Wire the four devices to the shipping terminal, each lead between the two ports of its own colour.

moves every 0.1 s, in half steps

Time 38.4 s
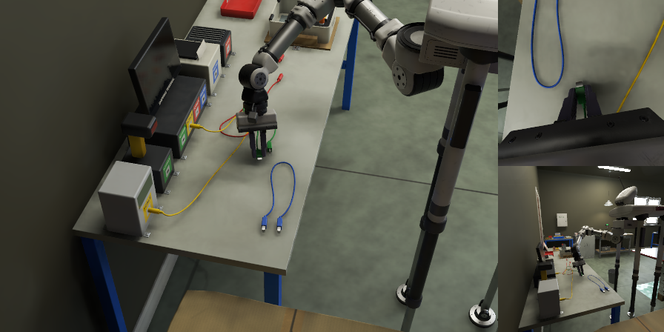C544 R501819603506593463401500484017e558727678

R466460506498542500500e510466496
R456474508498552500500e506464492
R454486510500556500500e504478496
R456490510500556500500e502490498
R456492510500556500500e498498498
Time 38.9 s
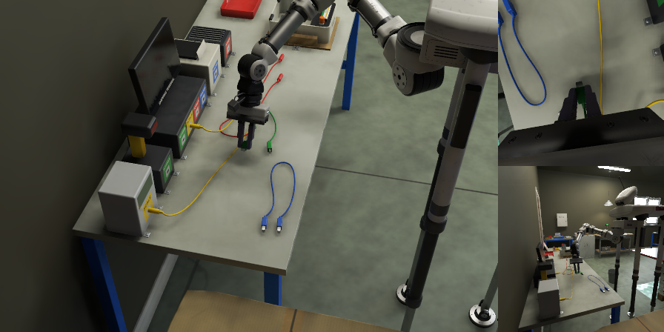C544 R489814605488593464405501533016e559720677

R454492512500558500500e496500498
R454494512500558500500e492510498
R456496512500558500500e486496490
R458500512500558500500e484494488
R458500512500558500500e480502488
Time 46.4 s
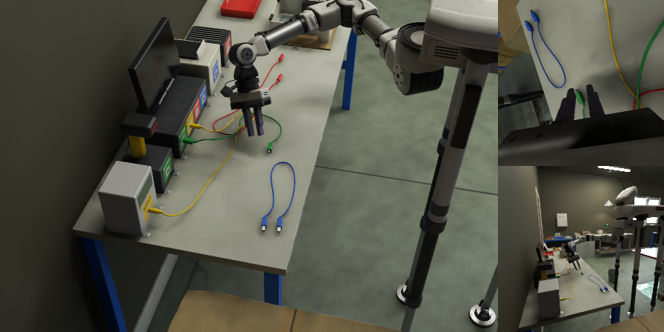C544 R500811614521584449414540531022e567749685

R550518508496458488500e482508492
R536512506498470490500
R518506504500484496500
R506502502
hold
hold
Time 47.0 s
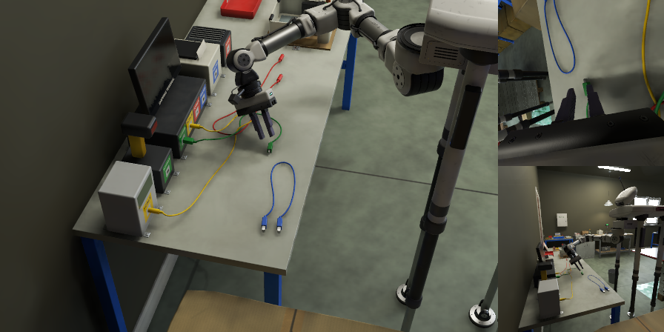C544 R507813615534581453412545514022e565750684

R498514498500498498500
R496530498500496498500
R496538498500496500500
R498536500
R500526500500498500500
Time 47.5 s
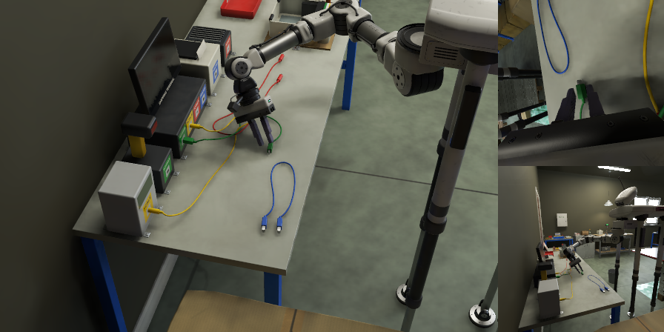C544 R506820615536581454412546512022e563754683

R500516500
R502506500
R506506500
R508506500
R510506500e508494504
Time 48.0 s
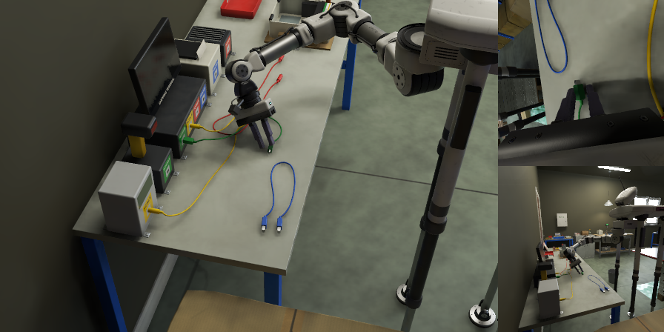C544 R507821615536581454412546511022e563756683

R512508500
R510508500502500502497
R506506500
R502504500
hold
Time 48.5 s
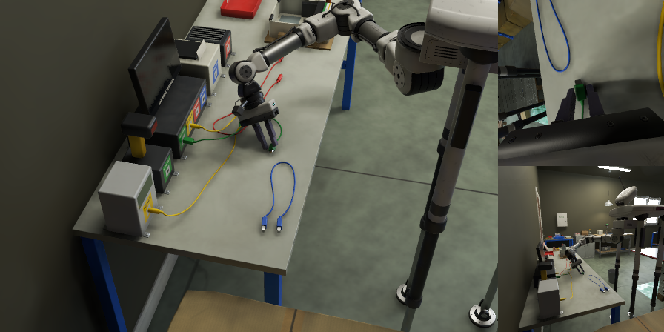C544 R509822614536581454412546512022e565755684

R502504502500500502496
R504504500502500512500
R504506500504500524497
R504508502504500530500
R506510502504500532500e548492518
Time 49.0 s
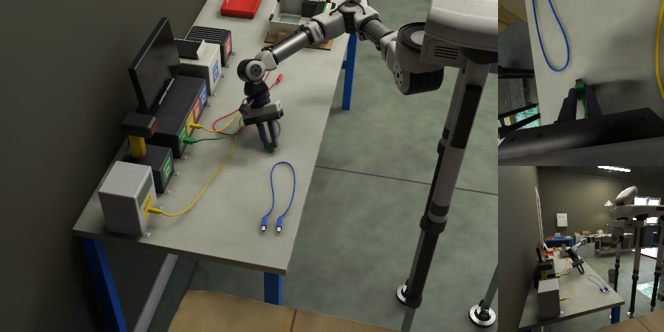C544 R510822614524586455406532512017e571755686

R506510502506500532500
R506512502506500532500
R506512502506500530500
R508512500504500528500
R506510500502500516500
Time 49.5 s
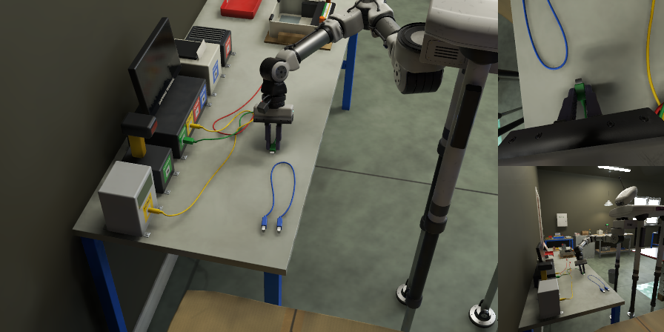C544 R511824614497591459401502513017e584754690

R506508500502500504500
R504508500
hold
R504504500500500498492
R502486498500500498492
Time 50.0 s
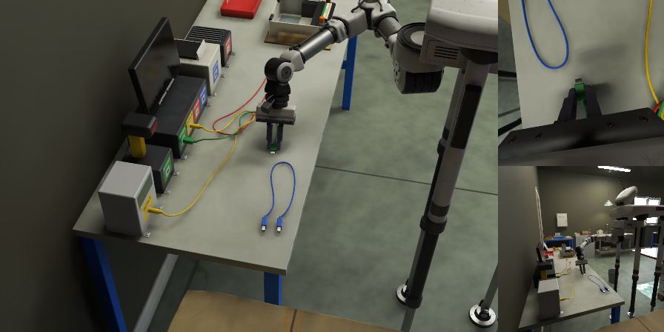C544 R512824614495591459401500513017e586754690

R496464496500504500492e496478500
R474448484500520500500e480464498
R452448472500536500500e464468494
R436458462500546500500e444474486
R430470460500552500500e436476482
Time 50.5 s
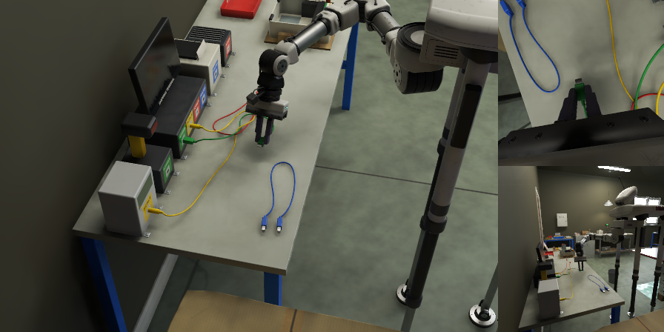C544 R501812608484591463408500540016e579747689

R428476460500554500500e430476476
R428478462500556500500
R430484462500556500500
R430490462500554500500
R430496462500554500500
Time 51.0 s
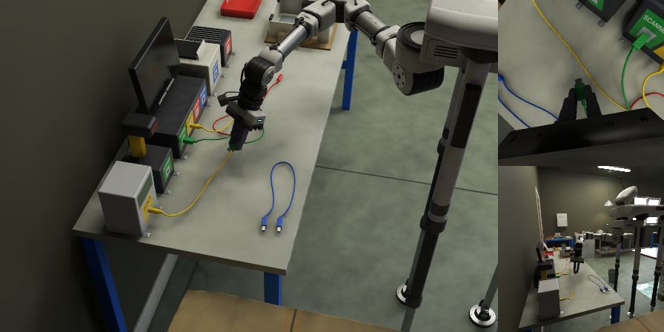C544 R482808598469592475439500579016e560742682

R432502462500556500500e420488448
R432508462500556500500
R432512462500554500500
R434518462500554498500
R434522464500556498500
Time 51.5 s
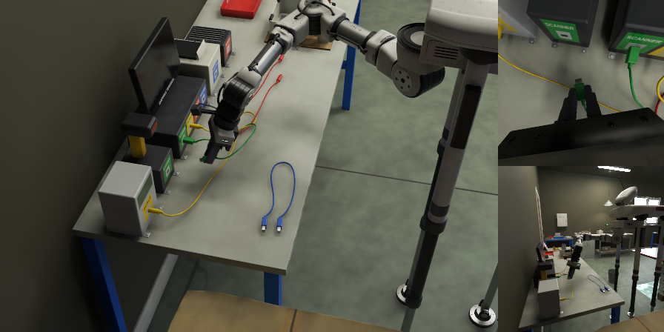C544 R463811588462592494485500599016e539742666

R436524464500554500500
R440522466500552500500e440514424
R452518472500542500500e452508434
R466512480500530500500
R482506490
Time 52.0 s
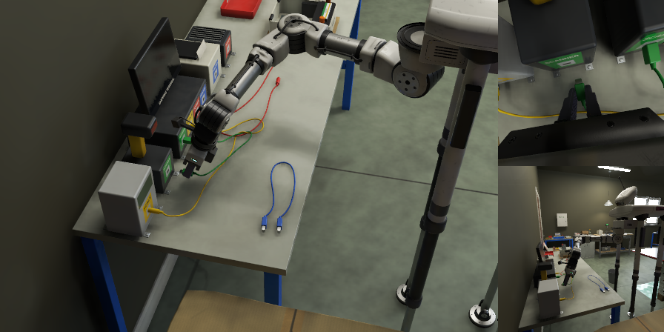C544 R450816581462592509523500597016e524746648

R494500498500504500500
hold
hold
R492498496500500502500
R484494492500500504500
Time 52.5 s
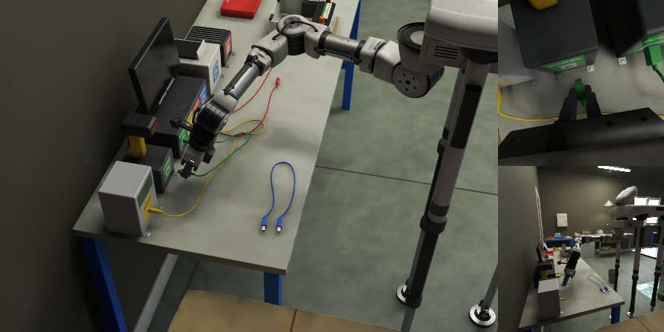C544 R449816581461592509523500597016e524746647

R480492490500500506500
R478492490500500506500
R478496494
R478498502500500502500
R476500506
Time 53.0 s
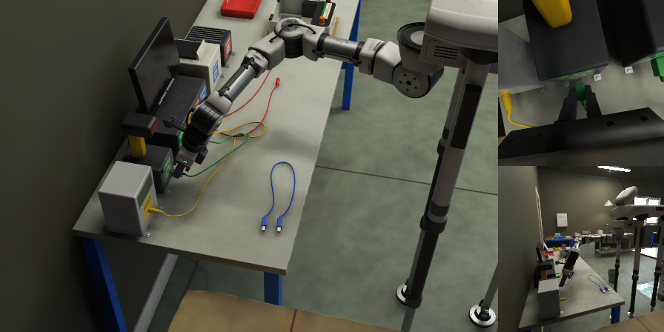C544 R443814580459590509523501597016e522747644

R474500506
R474500506e492496486
R470500508
R478500506
R492500502
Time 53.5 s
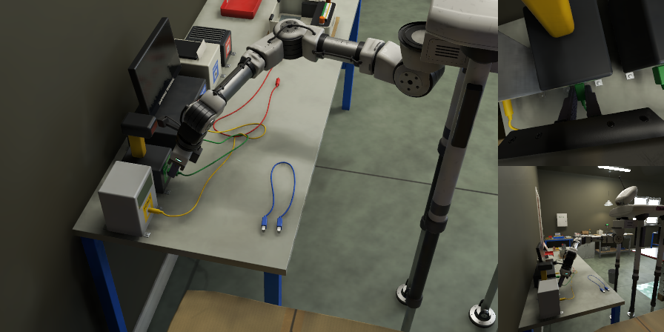C544 R440814580460591509523500597016e521747642

R498500500
R502500500
R502500500
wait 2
R502500500500500500510
R502500500500500500509
hold
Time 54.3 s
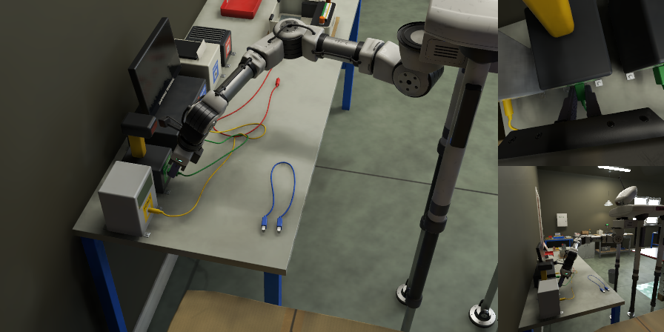C544 R440814580458590509523501597016e521747643

hold
hold
hold
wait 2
R510478496
R522458500500502500500
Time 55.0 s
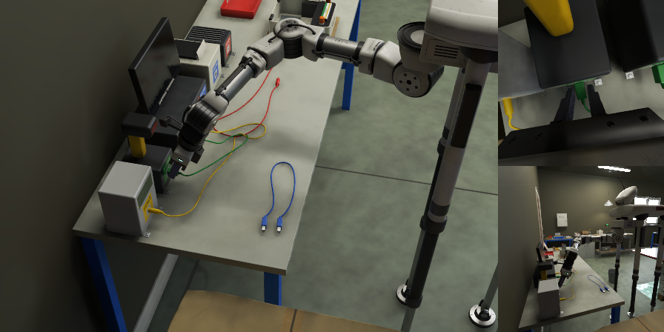C544 R441813580458590509523501597025e522746644

R536448528500510500500e518466532
R546452560500518500500e532462552
R548466586500526500500e540472560
R548478598500530498500e548482566
R546484604500532498500e550484562
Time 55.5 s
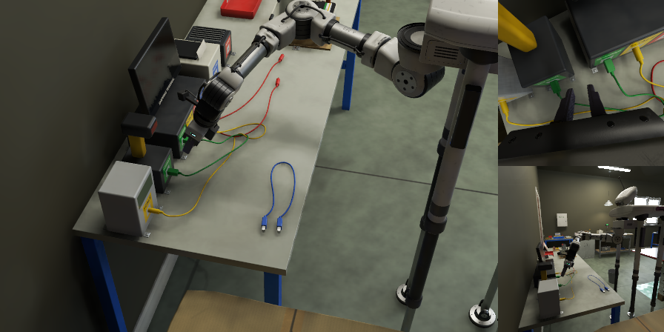C544 R453802596460590516540501592025e531739657

R546486604500532500500e554482560
R548488604502532500500
R548486604502532500500
R548486604500532498500e562488552
R546486604500530498500e564484548
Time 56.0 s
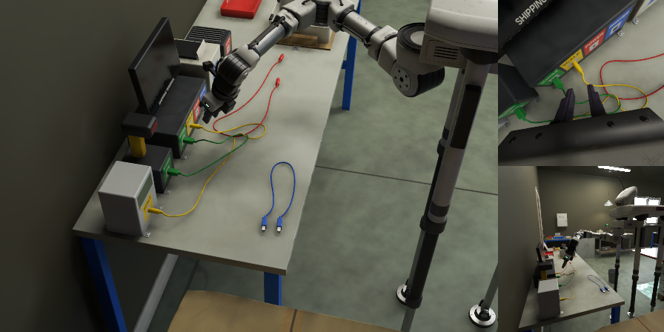C544 R466799624467590527565501576025e546735672

R548486604500530500500e566486544
R548490602500532500500e568490542
R548494602500532500500e566490536
R548498604502532498500e564494532
R548502604502532498500e564500530
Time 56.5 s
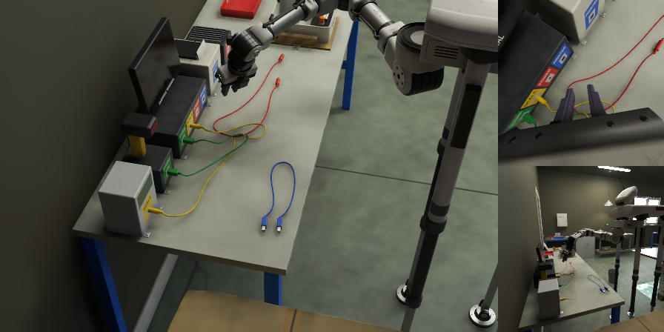C544 R479796651476590536584501555025e565733683

R548506602500532500500e564500526
R548512602500532500500e564502524
R550516602500532500500e560506520
R548518602500530500500e554510516
R548522602502530500500e554508514
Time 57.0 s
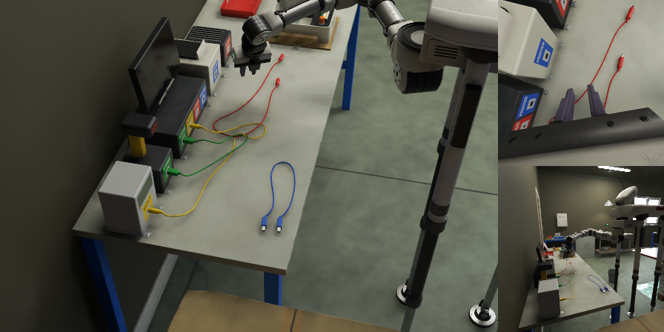C544 R492799678487590541596501528025e581734689

R548524600502530498500e544510510
R548524598500532500500e540514508
R548524598500532500500e540516508
R548526598500530500500e534514506
R548526598500530500500e528512504
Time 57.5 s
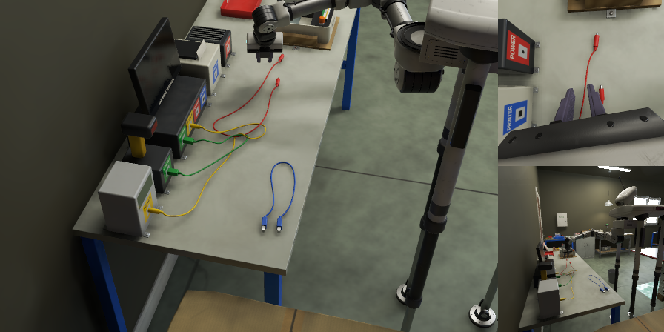C544 R505806704500590543600500500025e593737691

R548526598502530500500
R548524598502530500500
R546522592500530500500e516514502
R538520574500524500500
R526514552502516500500
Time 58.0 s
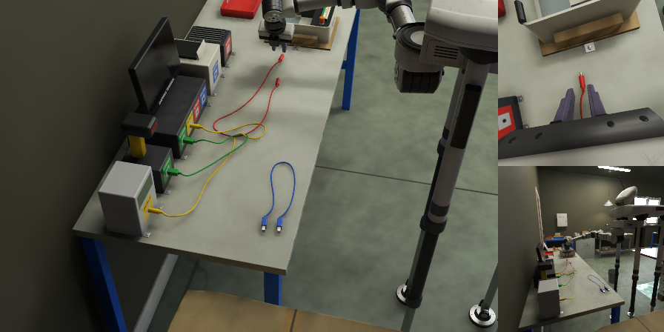C544 R517812729511590542596500473025e598742692

R514508528502508500500
hold
R500500500500500500500
hold
hold
hold
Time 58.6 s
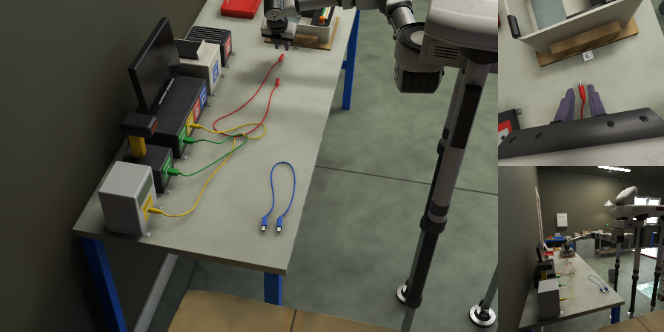C544 R519813732513590542595500470025e598743692

R498520498
R496542498498500500500
R496552498
R498546498e492520498
R500526498
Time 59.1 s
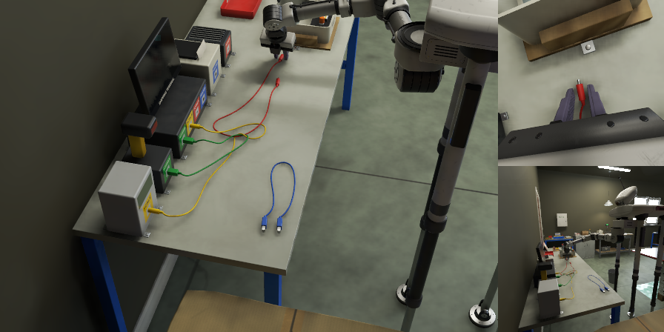C544 R518823732513590541595500470025e596748692

hold
R500502500
R500500500500500500475
hold
hold
hold
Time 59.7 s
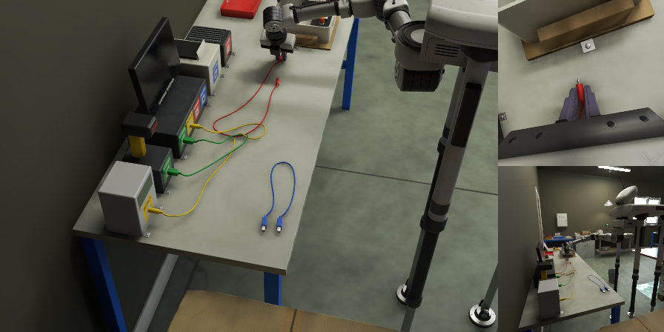C544 R518824731513590541595500470012e596748692

hold
hold
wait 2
R498470500
R494446502500494500500
R482450504500474500500
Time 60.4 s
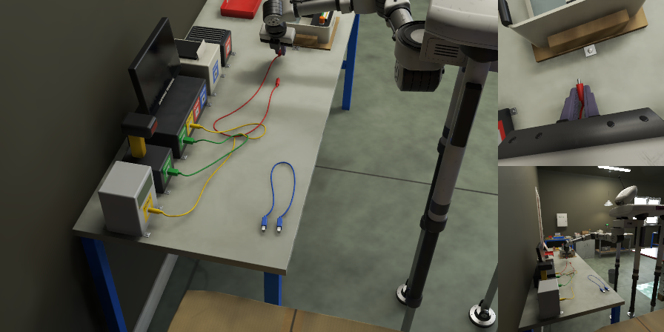C544 R517817732511590541596500474012e597746692

R468472504500454500500e512478500
R460486506500444500500e510484500
R458496506500442500500e510496500
R458500506500442502500e512500500
R458500504500440502500
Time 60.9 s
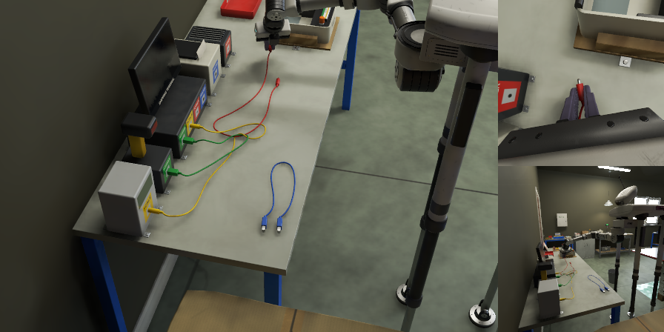C544 R507814733489591541597500525012e599743692

R460500504500440500500
R460500502500440500500
R460500502500442500500e500510498
R460500502502442502500e496508500
R460500500502440502500e490512500
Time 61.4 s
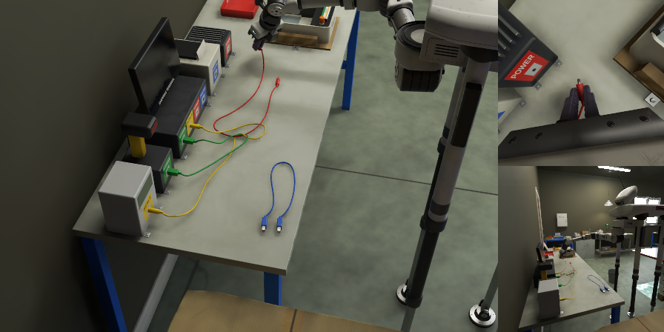C544 R496815734469590530570500572012e599745692

R460500500500440500500
R462500500500440500500
R464502498500444500500
R472502498502454500500
R480500500502466500500
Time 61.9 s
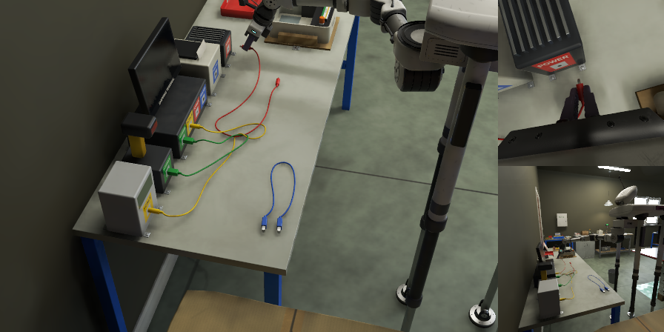C544 R487815733460591512528500596012e594751692

R490500500500482500500
R496498500500494500500
hold
hold
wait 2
R500502500e500494500
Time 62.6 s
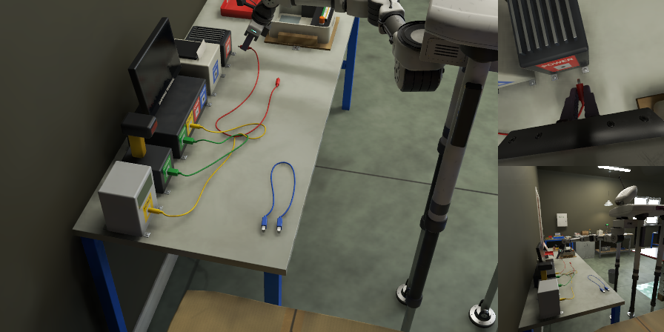C544 R486815733459591510523500597012e592753691

R500506500
hold
hold
hold
R492498492
